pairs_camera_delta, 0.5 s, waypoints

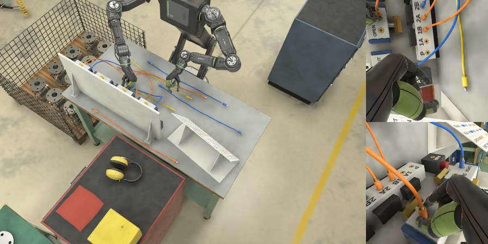R -341 -198 1838, -48 81 35, 87 49 7, 5, tips 17 33 124, 17 61 126, 7 45 63, -10 43 56, -22 41 51. L -55 -200 1950, 16 95 25, 97 -20 15, 18, tips 15 -24 125, 15 -70 125, 7 -43 74, -10 -40 66, -21 -39 59. Base. Camera 2550, 3 -48 -88

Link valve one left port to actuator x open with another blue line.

R: position x=+20 y=-14 z=-17 rotation rx=-0.5 ry=+1.6 rz=+3.0 grip=+14 thumb thumb_x=-2 thumb_y=-10 thumb_z=+0 index index_x=-1 index_y=+8 index_z=+0 middle middle_x=-1 middle_y=-3 middle_z=+10 ring ring_x=+0 ring_y=-2 ring_z=+7 little little_x=+1 little_y=-2 little_z=+6 | L: position x=+54 y=+32 z=+2 rotation rx=+0.3 ry=-5.0 rz=-9.2 thumb thumb_x=+1 thumb_y=+0 thumb_z=+0 index index_x=+0 index_y=+0 index_z=+0 middle middle_x=+0 middle_y=+0 middle_z=+0 ring ring_x=+0 ring_y=+0 ring_z=+0 little little_x=+1 little_y=+0 little_z=-1 | base forward=+0 left=+0 turn_left=+0.0
